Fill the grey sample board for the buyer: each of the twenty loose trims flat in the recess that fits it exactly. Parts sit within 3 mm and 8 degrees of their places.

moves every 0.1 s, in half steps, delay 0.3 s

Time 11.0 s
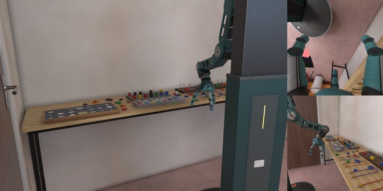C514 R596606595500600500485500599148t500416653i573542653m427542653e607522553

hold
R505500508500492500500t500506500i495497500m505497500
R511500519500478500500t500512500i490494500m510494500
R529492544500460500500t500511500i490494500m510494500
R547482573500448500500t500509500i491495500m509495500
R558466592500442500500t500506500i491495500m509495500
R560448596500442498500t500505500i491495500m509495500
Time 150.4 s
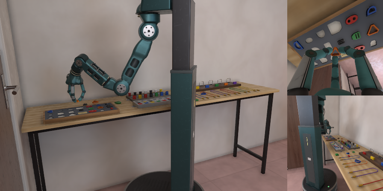C514 R393587575498600501588502453020t500483652i517510653m484509652e464567570

R416524417500474500500
R438534436498480500500m501498499
R461532462498488500500m501498499
R483516483m501498499
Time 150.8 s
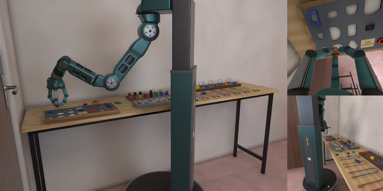C514 R375590556500600501596500473020t500483652i517510653m484509652e452558563

hold
Rm501498500
hold
R498510500
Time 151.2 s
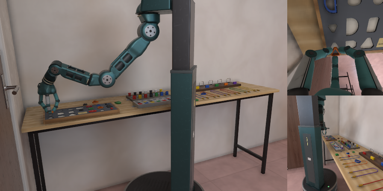C514 R370594551500600500598500478020t500483652i517510653m484509652e449555561

R496526500500498500500m501498499
R496534500500496500500m501498499
R498528500m501498499
R500520500m501498499
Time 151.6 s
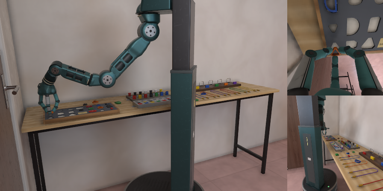C514 R370596551500600500598500479020t500483652i517510653m484509653e449555561

R500512500m501498499
R500506500m501498499
R500502500m501498499
hold
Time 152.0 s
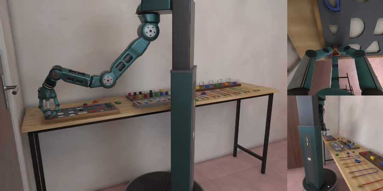C514 R369601551500600500598500480020t500483652i517510653m484509652e450556561

hold
Rm501499500
Ri500499500m500499500
Rt500499500i501500500m499500500
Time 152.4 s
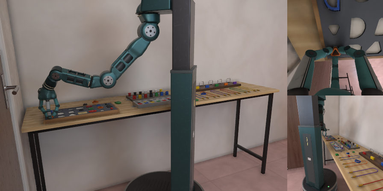C514 R369601551500600500598500480020t500483652i517510653m484509652e450556561

Rt500498500i501501500m499501500
Rt500497500i502501500m498501500
Rt500497500i503502500m497501500
Rt500494500i504502500m496502500
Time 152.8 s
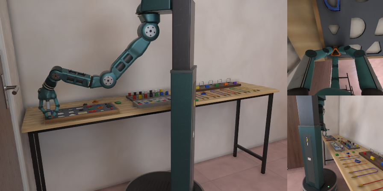C514 R369601551500600500598500480022t500482652i517510653m483510652e450556561

hold
hold
hold
R500496502
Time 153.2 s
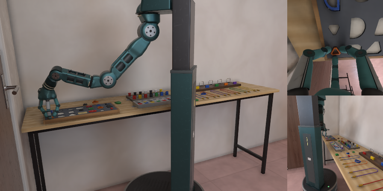C514 R369601551500600500598500480031t500476652i521512653m480512653e450556561

R507478510500502500500
R519458521500508502500
R545456549500518502500
R571464578500528502500
R588478596498534504500
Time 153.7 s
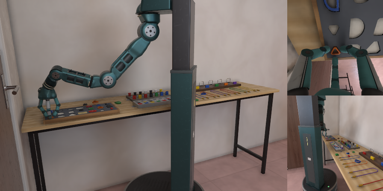C514 R370598552500600500598500479033t500475652i521512653m479512653e451557562

R595486600498538504500
R597492602500540502500
R597494600500542502500
R597496600500546502500
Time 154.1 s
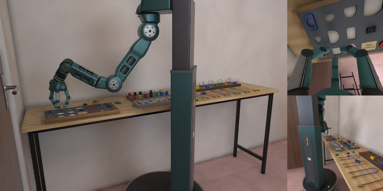C514 R385592568496600499592503460033t500475652i521512653m479512653e463567569

R599498600500548502500
R601500598500550502500
R602500596500552502500
R602500594502554502500
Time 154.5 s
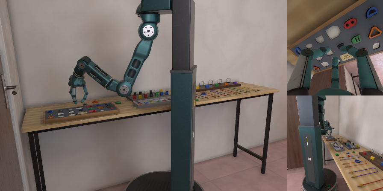C514 R404590588493600500575505434033t500475652i521512653m479512653e477573575

R604500591502556502500
R608500589502558502500
R610498587500560502500
R610498585502562502500
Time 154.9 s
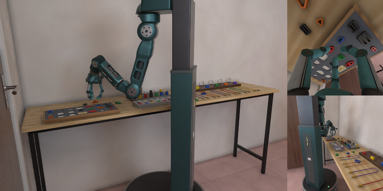C514 R425590608491600503546507411033t500475652i521512653m479512653e489577579

R612500583502564502500
R615502577502566500500
R617500575502566500500
R619500570502568502500
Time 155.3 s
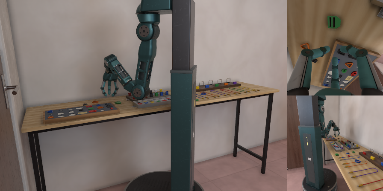C514 R448590625490599507505507400033t500475652i521512653m479512653e497578580

R623500568502568502500
R626500564502568500500
R626500560502566500500
R628500554502566500500
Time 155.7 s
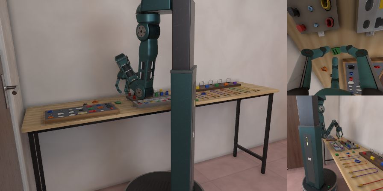C514 R472590640492599511459507409033t500475652i521512653m479512653e501579582

R631500550502566500500
R633502545502564500500
R635502543502562500500
R635502539500560500500
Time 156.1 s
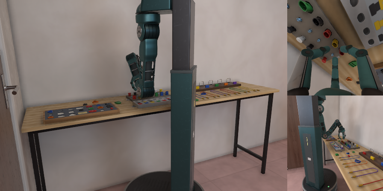C514 R498589652497599514422506438033t500475652i521512653m479512653e503578588

R637502535500558500500
R638504529498554500500
R638506523496552500500
R640508519494552502500
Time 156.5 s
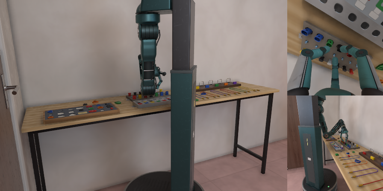C514 R525590660501599515403505476033t500475652i521512653m479512653e509576598

R639512515490552503500
R639520511488550505500
R633528505488544507500
R604536503490534507500
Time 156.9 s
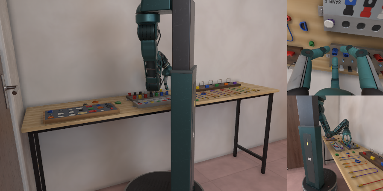C514 R553591664504599510401502513033t500475652i521512653m479512653e520570610

R572540501492524505500
R536530500
hold
hold
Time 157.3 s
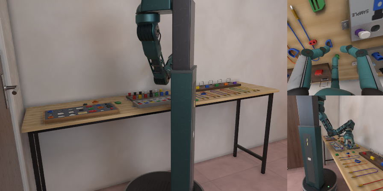C514 R577598665500600501408499540033t500475652i521512653m479512653e532563617

hold
R500520502
R500536502
R500538500
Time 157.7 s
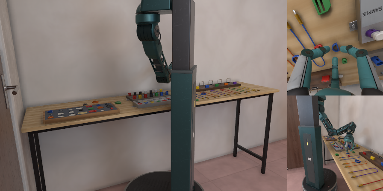C514 R580600665500600500409500543033t500475652i521512653m479512653e533563617

R500526500
R500514500
R500504500
hold
